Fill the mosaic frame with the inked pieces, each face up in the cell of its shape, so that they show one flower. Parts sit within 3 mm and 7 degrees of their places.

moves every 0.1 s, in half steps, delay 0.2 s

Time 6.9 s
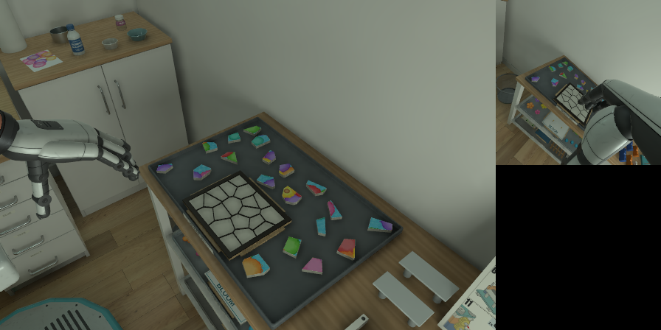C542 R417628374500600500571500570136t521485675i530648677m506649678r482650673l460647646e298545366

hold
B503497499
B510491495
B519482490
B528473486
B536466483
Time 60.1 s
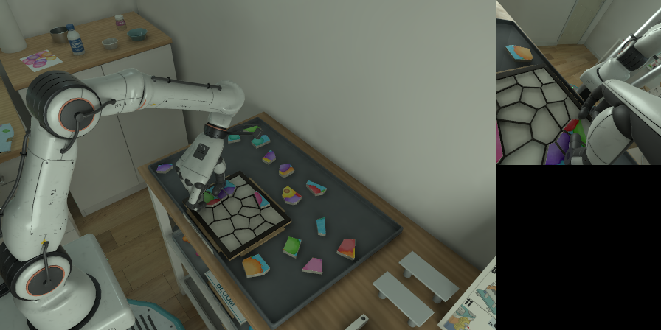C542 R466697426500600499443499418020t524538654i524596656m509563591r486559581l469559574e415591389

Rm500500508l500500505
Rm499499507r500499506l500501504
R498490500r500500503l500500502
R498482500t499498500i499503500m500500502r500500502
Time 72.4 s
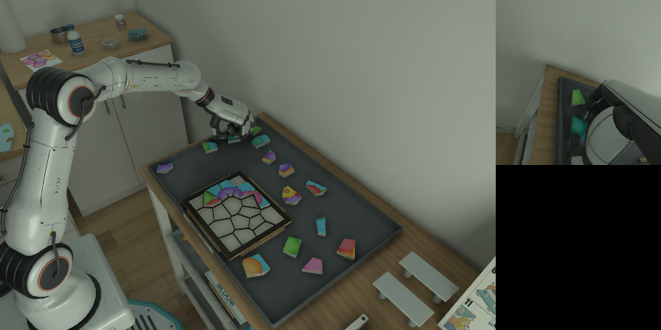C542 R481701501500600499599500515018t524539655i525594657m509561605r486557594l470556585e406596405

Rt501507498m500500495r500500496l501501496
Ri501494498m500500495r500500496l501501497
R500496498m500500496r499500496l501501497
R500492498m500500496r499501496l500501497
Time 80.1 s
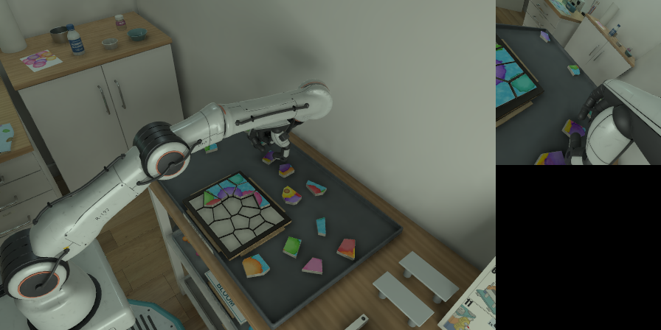C542 R511697474504600505421500562016t524540655i525593657m509562605r486557593l469555584e450627399

R499514498t500503500i500497500
R499508498t500506500i500495500
Rt500501500i500499500
Rt500502499i500498499m500500499r500500499l501500499
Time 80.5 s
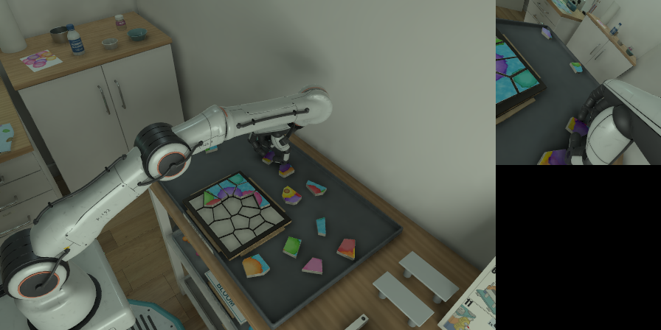C542 R511701473504600505421500562012t524543655i524591657m509562605r486557593l469555584e450627399

R498500500t500504498i501496498m500500496r500500496l501501496
Rm500500495
Ri501495498m500500495r500500496l501501496
Rt501506498m500500495r500500496l501501497
Ri501494498m500500496r500501496l500501497
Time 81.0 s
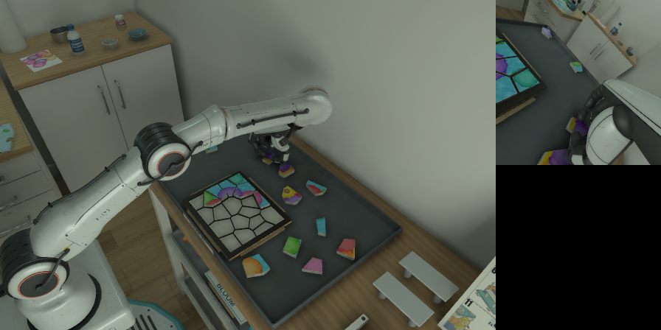C542 R511701474504600505421500562012t524543654i525590656m509562599r486557588l470557580e450627399

Rm500500496r500501496l500501497
R499496498m500500496r500501496l500501497
R499494498m500500496r499501496l500501497
R499488498m500501496r499501497l500501497
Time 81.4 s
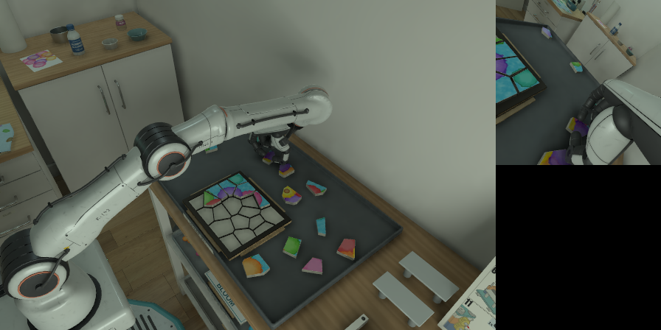C542 R511701474504600505421500562012t525543655i525590657m509562594r486558584l470558576e450627399

R499480498
R499472498500502500500m500502498r500502498l500501498
R497468493500504500500
R493472476500514500500
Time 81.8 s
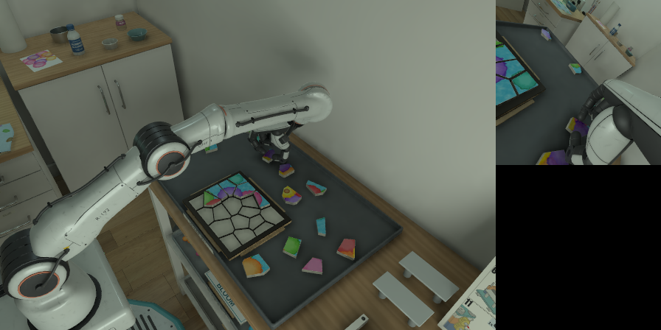C542 R511697473504600505422500562013t525543655i525590657m509563590r486559581l469559573e450626398

R487480458500524500500
R483486442500534500500
R480494436500538500500
R479496433500540500500
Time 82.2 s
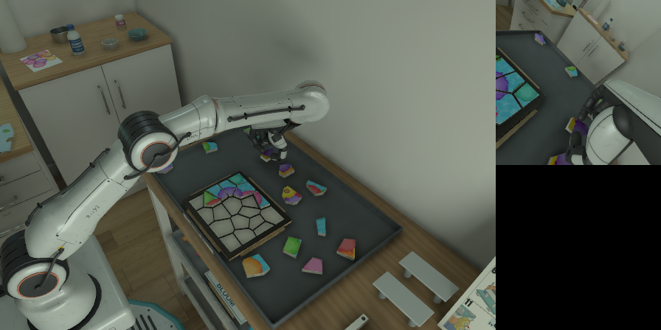C542 R509693466505600504433500574013t525543655i525590657m509564589r486560580l469560572e443611391

R478498427500544500500
R475498416500550500500
R471498407500556500500
R467498396500562500500
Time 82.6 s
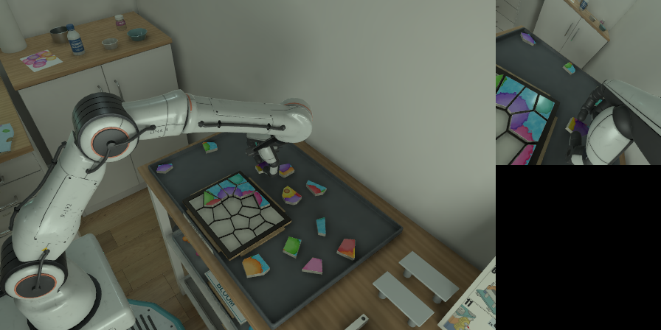C542 R504693450506600503462500592013t525543655i525590657m509564589r486560580l469560572e429594378

R466498393498564500500
R465500395498564500500
R469502404498558500500
R478506429498542500500
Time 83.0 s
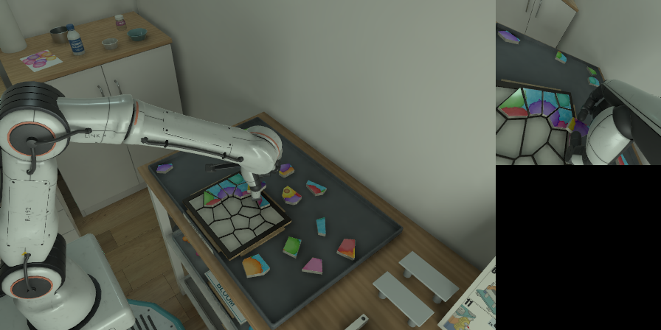C542 R498693427506600500510499600013t525543655i525590657m509564589r486560580l469560572e407582365

R484508453496528499500
R493510478496512499500
R497508493
hold
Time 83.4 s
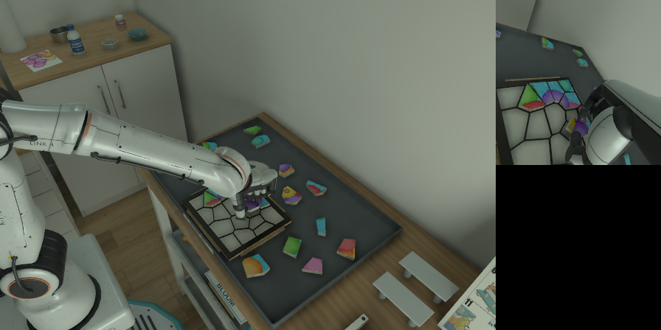C542 R494694416507600498533499594013t525543655i525590657m509564589r486560580l469560572e397579361

hold
hold
R500504500
R500508500
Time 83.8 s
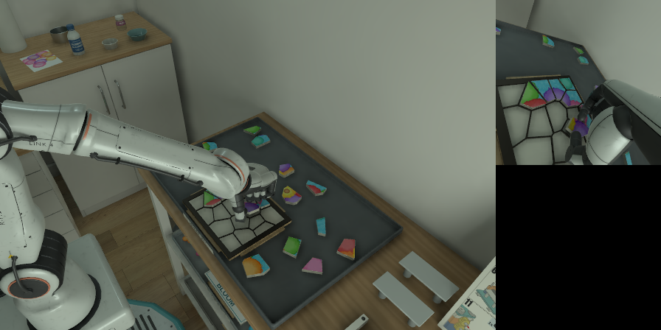C542 R494695416507600497533500595013t525543655i525590657m509564589r486560580l469560572e397579361

R498512500
R498510500
R498508500
R500506500t500505498i500496498r500501499
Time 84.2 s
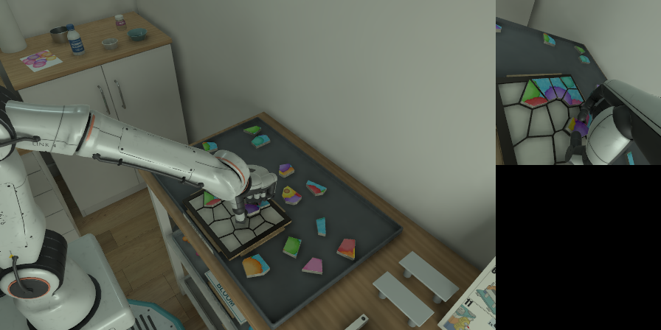C542 R494697416507600497532500595013t525543655i525590657m509564589r486560580l469560572e398579361

R500504500t500502499i500499499r500501500
R498502500t500499500i500501500r500499500
R499500498t500498500i500501500r500499500
Ri500501500
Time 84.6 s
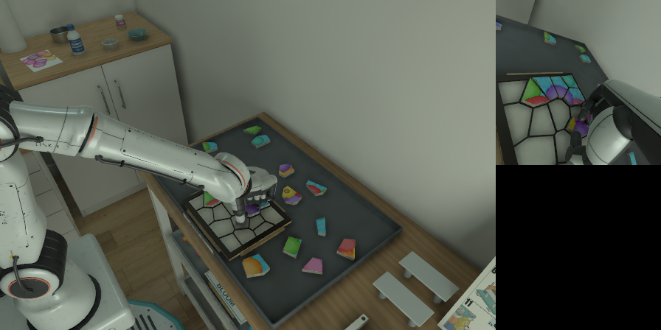C542 R494698416507600497532500595014t525542655i525591656m509564589r486560580l469560572e399580361

Rt500499500i500501500
Ri500501500m500500501r500500501l500500501
Rm500499507r500500505l500499502
Rm500497510r500499505l501497507
Rm500498511r500498509l502495506
R498490500m500500508l501498507
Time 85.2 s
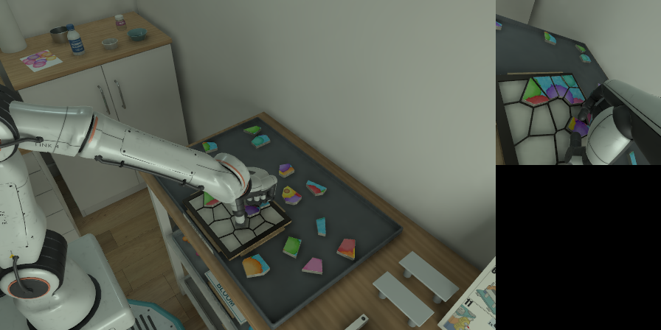C542 R494698416507600497532500595015t525541655i525592657m509563594r486560583l469559574e399580361

R500480500t499497500i499503500m500501505r499499507
R501474506t499494500i499506500r499500503l500501504
R501472515500502502500t499494500m500500502r500500503
R500480541500504502500l501500502
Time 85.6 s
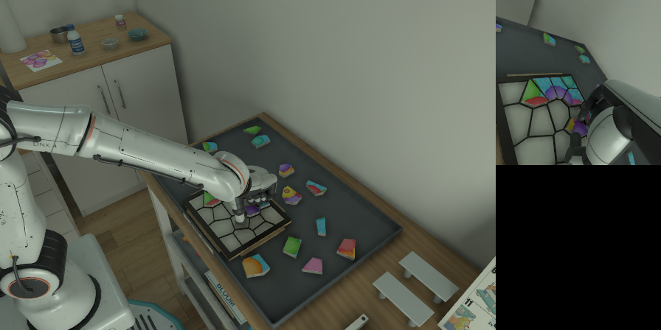C542 R494695417507600497532500595020t524538655i524596657m509562604r486557592l469556583e397579361

R500488570501506502500
R502496595502508500500
R504498612502510500500
R504500620502510500500
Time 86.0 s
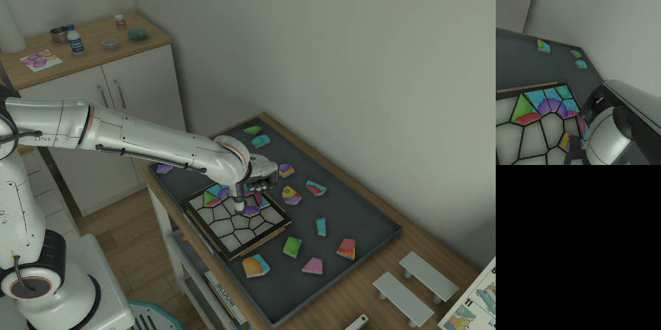C542 R495692431505600497537501593024t523534655i524598657m509562606r486557594l470556585e400580364

R503498624504510501500
R502498622504510501500
R504496622504510501500
R503498624504510501500
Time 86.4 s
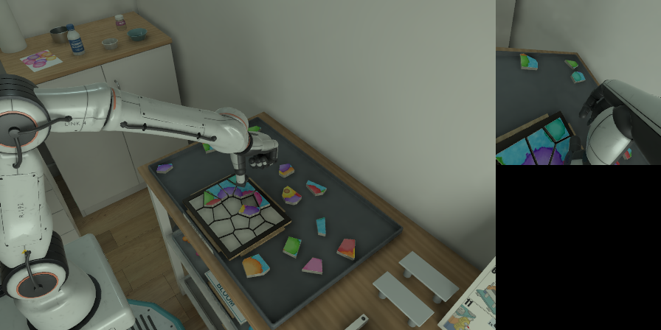C542 R496693457503600497544502590024t523534655i524598657m509562606r486557594l470556585e407583374

R503498624504510499500
R502498622504510499500
R502496620504510501500
R504498620506510501500
